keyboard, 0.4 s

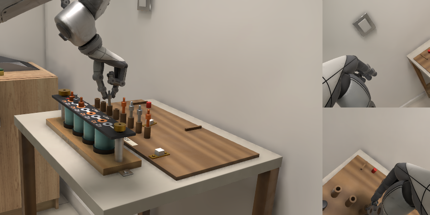R -131 268 1024, 3 100 2, 81 -3 58, 1, tips 16 37 134, 18 61 136, 7 47 73, -11 44 64. L -365 38 1231, 0 100 0, -81 0 -59, 104, tips 9 10 133, 25 -112 135, 6 -113 135, -11 -113 131. Base. Camera 343, 2 28 96, 100 -7 0

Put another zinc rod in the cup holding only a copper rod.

R> r24 s1 x1 thumb 1 0 -1 middle 0 0 -4 ring 0 0 -2
